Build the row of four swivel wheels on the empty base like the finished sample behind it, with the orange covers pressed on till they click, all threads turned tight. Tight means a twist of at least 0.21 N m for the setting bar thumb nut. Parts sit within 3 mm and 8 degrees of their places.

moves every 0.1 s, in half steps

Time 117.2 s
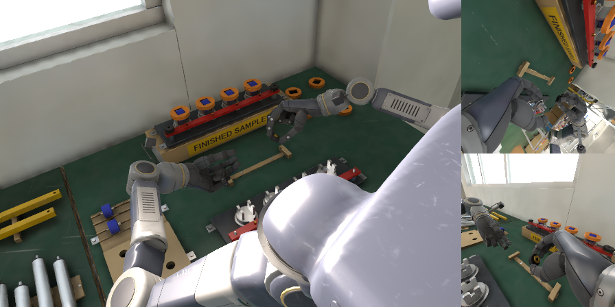C542 R518657443439572466427467560020t515529624i524564626m506564624r490543556l478542551e636647410 L491658425591477533489407466041t515481625i523425625m507425626r490460566l478461560e455638321

R488486487464520538500e485554439 L564512540488480465500
R489492489471518532500e483544444 L551508528491486477500
R492496493478512524500e484534458 L536504518
R496498494485508516500 L522502510
L509500504
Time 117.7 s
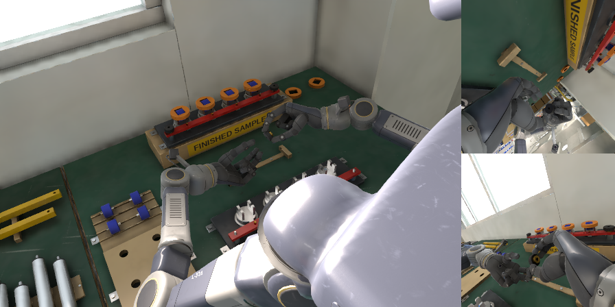C542 R515654441419543461446467577020t515529624i524564626m506564624r490543556l478542551e632658396 L503660434581463545474408470041t515481625i523425625m507425626r490460566l478461560e462645324

L504498500500500500500
hold
Rt500514497m501496499
hold
hold
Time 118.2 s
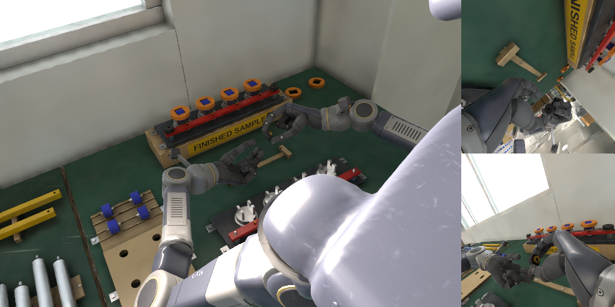C542 R515654441418543461446467578020t514529624i524564625m506564625r490543556l478542551e632659396 L503659434581463545474408470041t515481625i523425625m507425626r490460566l478461560e462645324

hold
hold
R500498496t503514496m500495498 L499498497
R498500495
L499500497
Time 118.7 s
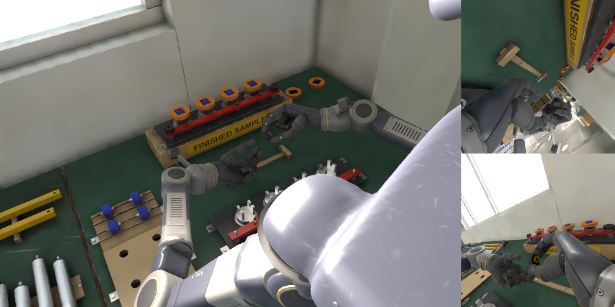C542 R514654441418543461446467578020t514529624i524564625m507564625r490543556l478542551e632659396 L503659434581463545474408470041t515481625i523425625m507425626r490460566l478461560e462645324

hold
hold
hold
L506492502497496501500
L513486505497494503500
L522486510497496503500
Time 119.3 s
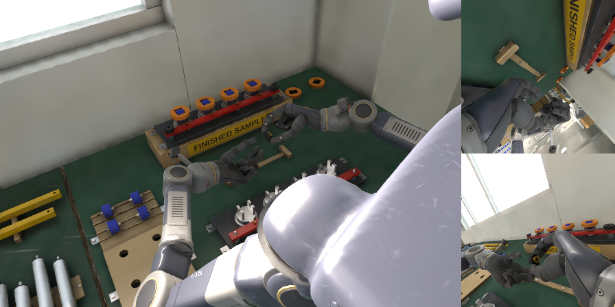C542 R514654441418543461446467578020t514529624i524564626m507564625r490543556l478542551e632659396 L504658435581464547476407471041t515481625i523425625m507425626r490460566l478461560e461645324

L527486513
L525488512
L520490510e498492512
L515494506
L507496503
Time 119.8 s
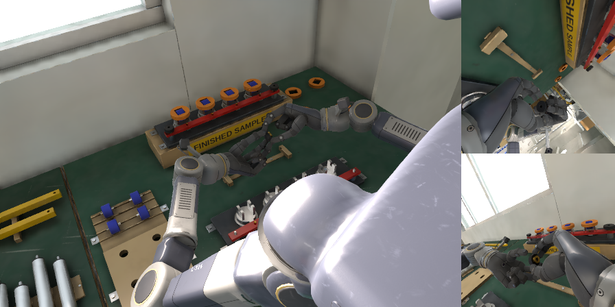C542 R514654441418543461446467578020t514529624i524564626m507564625r490543556l478542551e632659396 L510656438581465548477407472041t515481625i523425625m507425626r490460566l478461560e461643327

L504496500
hold
Rt503514496
hold
hold
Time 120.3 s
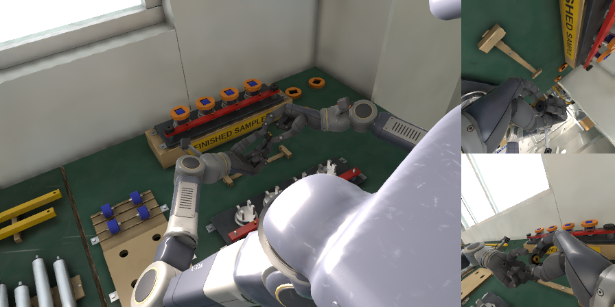C542 R514654441418543461446467578020t515529624i524564626m507564625r490543556l478542551e632659396 L510655438581465548477407472041t515481625i523425625m507425626r490460566l478461560e461643327

L503498499500498500500t500491500i500508500m500509500
Lt500487500i500512500m500513500
Lt500492500i500509500m500508500
Lt501495499i500503500m499503499
Lt501490497i500502499m499504498r500500497l501500498
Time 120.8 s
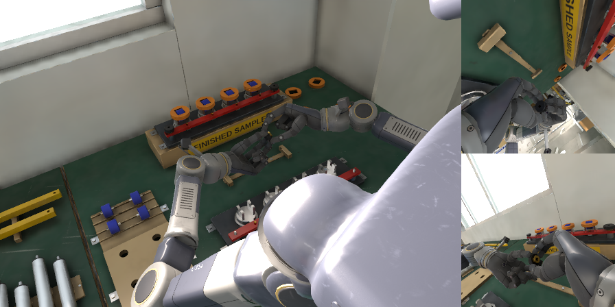C542 R514654441418543461446467578020t515529624i524564626m507564625r490543556l478542551e632659396 L510655438580465549477407471023t515473625i524435626m507434626r490460566l478461560e461644327

Lt501485496i499505498m499506497
Lt501487496r500500497l501499497
Lt501486496i499507498m500508497r500500497
L500500500l501500498
Lr500500497l500500498
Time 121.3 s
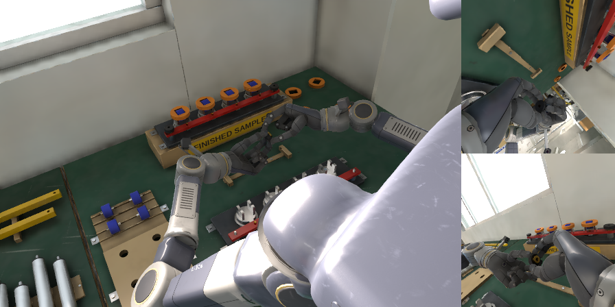C542 R514654441418543461446467578020t515529624i524564626m507564625r490543556l478542551e632659396 L510655439580465549477407471021t515471624i523435625m506435625r490460561l479460556e461644327

Ll500500498
Lr500499497l500500498
Rt502510497i498493498m499496498
Rt501503499i499498499m500499499 Lt500486496r500499498l500499498
Rt500499500i500501500m500501500
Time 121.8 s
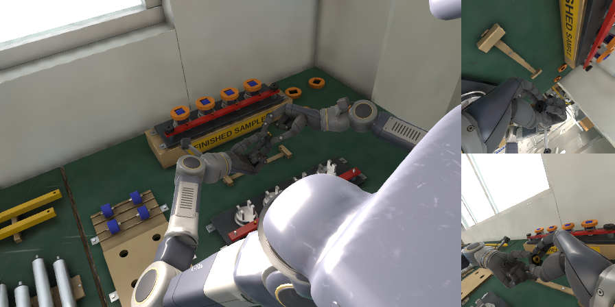C542 R514654441418543461446467578021t515528624i524565626m506565625r490543556l478542551e632659396 L510655439580465549477407471021t515471624i524435625m506435625r490459558l479460553e461644327

Rt500498500i501502500m501502500
Rt500497500i500503500m500503500 Lr499499499l500499499
Rt500496500i500504500m500504500
R503498499t500493500i500507500m500508500r500498504l501498502
R504498500m500506501l500499503
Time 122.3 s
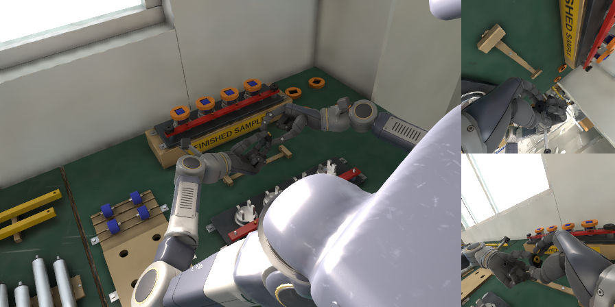C542 R514654441418543461446467578032t514523624i524570626m507571625r490543557l478541552e632659396 L510656439580465549477407471021t514471624i524435625m506435625r490458556l478458551e461644327

R508496501r500498507l501498505
R515492506i499501500r500500504l500499503
R524488511r500500504 L501498496502502501500
R543484521501500498500l500500502 L497496492505506508500
R562478528502500494500r500500502 L488494487510512519500
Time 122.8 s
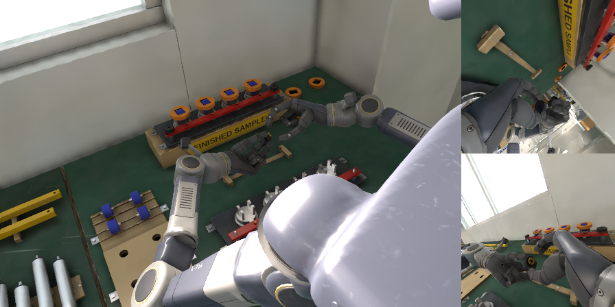C542 R520651444418543462446467578039t514519624i523574626m507574626r490541564l478540556e634658395 L510655438582466546479407470021t514471624i524435625m506435625r490458556l478458551e461643327

R582472531505500487500r500500502e548470514 L475490475518522532500
R597470533508500479500l500500502e561456519 L465486463525532546500
R610472531513500473500r500499501e567448515 L459482446533542560500
R618474528515500467500e567444509 L457478428540548569500
R624480524517502461500l501500501e568438502 L456476413543554577500
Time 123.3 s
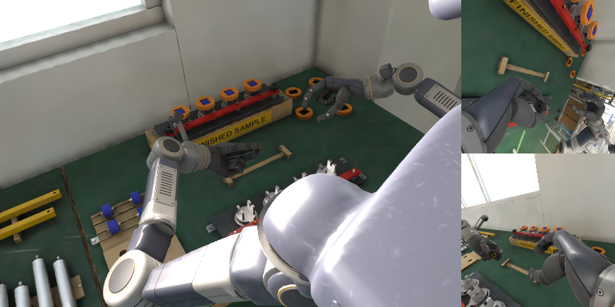C542 R548645454429563467440472575040t514519624i523574626m507574626r490540566l478539559e650647397 L501653425599503512509415448021t514471624i524435625m506435625r490458556l478458551e452631325

R628486519518502458500e566436495 L461476400546558582500
R627492514520500454500e561436491 L469482392549560585500e466438431
R620498510520500454500e554438487 L476488390549560585500e476446418
R610504508520500454500e547444484 L482498397547558584500e488456414
R600508506519500456500e539450483 L490508404544556581500t502486496r500499499e499470412
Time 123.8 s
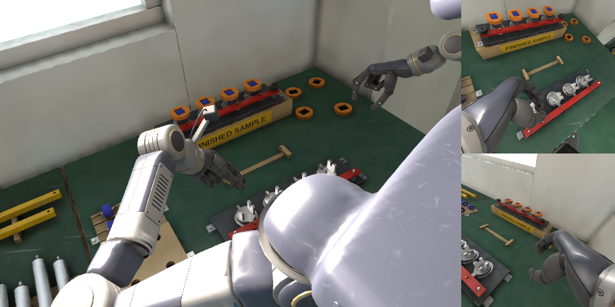C542 R582645459462591483433485572040t514519624i523574626m507574626r490540566l479539560e667630393 L491652396562577483521463410021t514471624i524435625m506435625r490458556l478458551e444616305

R588510506518502458500e531456482 L497518419540552573500e508484417
R575510505517502461500e525462486 L498526437536546563500e516494425
R558510505515500467500 L501530458529538552500
R545508506511500472500 L503532471521530540500
R530506505508502479500 L502526484514518525500
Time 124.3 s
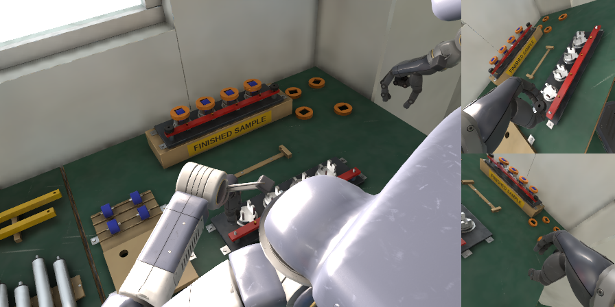C542 R603648461494600497430498572040t514519624i523574626m507574626r490540566l479539560e673621389 L488660381505600497493497400021t514471624i524435625m506435625r490457556l478458551e448615286

R516504502505500487500 L501518492506508511500
R508500501 L501514496
L501512498
L501508498
L501504498
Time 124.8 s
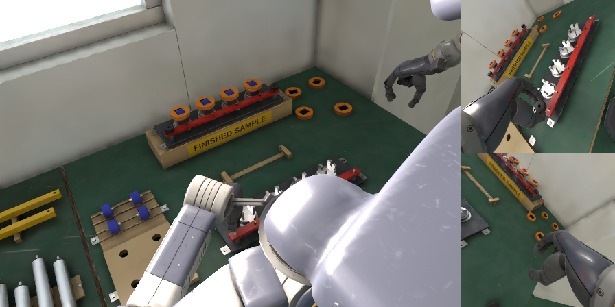C542 R605649462500600499430501572040t514519624i523574626m507574626r490540566l479539560e674620389 L488664380500600499489499401021t514471624i524435625m506435625r490457556l478458551e450617284

hold
hold
hold
L499508497502500501500
L499518497
L499524497
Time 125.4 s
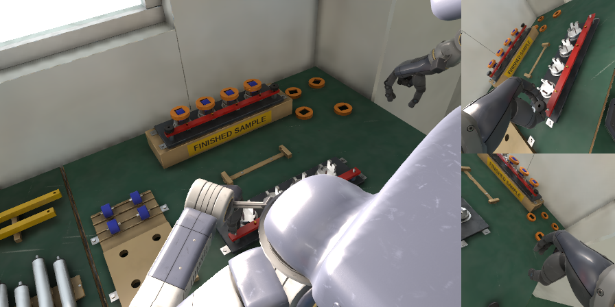C542 R605649462500600499430500572040t514519624i523574626m507574626r490540566l479539560e673620389 L488667380500600500489500401021t514471624i524435625m506435625r490457556l478458551e451619283

L499524497
L499520497
L501514498
L501508498
hold
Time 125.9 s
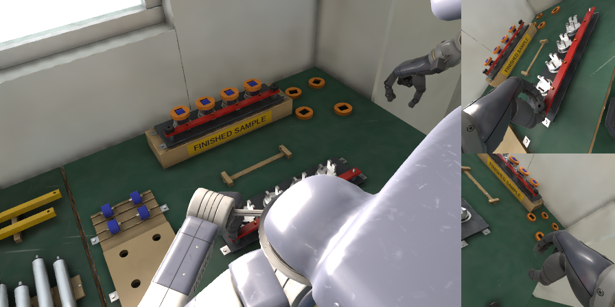C542 R605649462500600499430500572040t514519624i523574626m507574626r490540566l479539560e673620389 L488672380500600500489500401021t514471624i524436625m506435625r490457556l478458551e452621283

hold
hold
R499500497
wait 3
L501502498500518500500
L501502498500538500500
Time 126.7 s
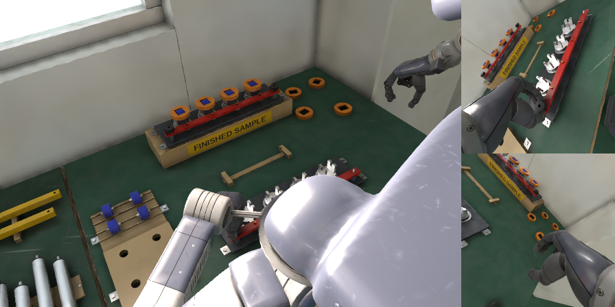C542 R605649462500600499430500572040t514519624i523574626m507574626r490540566l479539560e673620389 L488672380500600500480500402021t515471624i524436625m506435625r490457556l478458551e451620283

L499502497500556500500
L499502497500570500500
L499502497500578500500
L499500497500582500500
R501498498 L499500497500584500500m500506498
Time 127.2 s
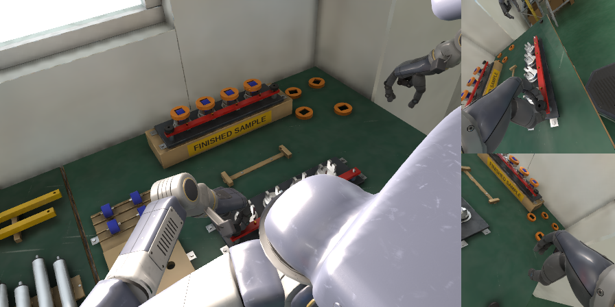C542 R605649462500600499430500572040t514519624i523574626m507574626r490540566l479539560e673620389 L488672380500600500423500436021t515471624i524435625m506435625r490457556l478458551e446611290

L499502497500586500500
L499500497500584500500e489506579
L499500497500584500500
L499502497500584500500e494492588
L501502498500582500500t501488497m500506498
